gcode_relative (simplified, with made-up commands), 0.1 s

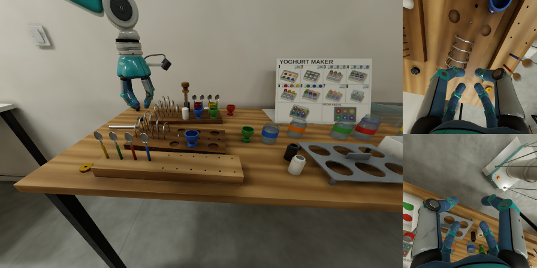R 389 -299 192, 1 1 -100, -2 100 1, 59, tips 0 -36 123, 36 0 123, 0 36 123, -36 0 123. L 463 373 153, 0 1 -100, -14 -99 -1, 29, tips 0 21 123, 21 0 123, 0 -21 123, -21 0 123. Base. Head 24 30. Camera 160 37 283, 79 35 -50, 41 -91 0

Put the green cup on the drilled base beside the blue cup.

T1 G91 G1 X0.0 Y0.0 Z0.0 A0.0 B0.0 C0.0 S59.5
T2 G91 G1 X-18.9 Y-12.4 Z5.8 A0.1 B-0.1 C6.9 S30.2
